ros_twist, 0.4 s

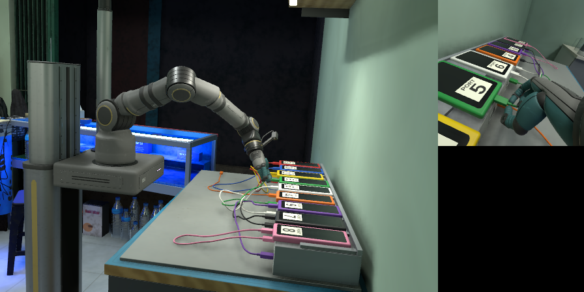R 580 47 920, 50 1 -87, -7 -100 -5, 0, tips 14 30 90, 15 49 91, 6 37 58. Base. Camera 612 -1247 1250, -16 97 -17, 98 17 6

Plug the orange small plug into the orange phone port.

twist: {linear: {x: -0.090, y: 0.041, z: 0.052}, angular: {x: 0.01, y: -0.01, z: 0.18}}
gripper: {position: 0.012}
thumb: {thumb_x: 0.000, thumb_y: -0.008, thumb_z: 0.002}
index: {index_x: 0.000, index_y: 0.006, index_z: 0.000}
middle: {middle_x: 0.000, middle_y: -0.001, middle_z: 0.002}
cmd_vel: {linear: {x: 0.001, y: 0.000}, angular: {z: 0.000}}
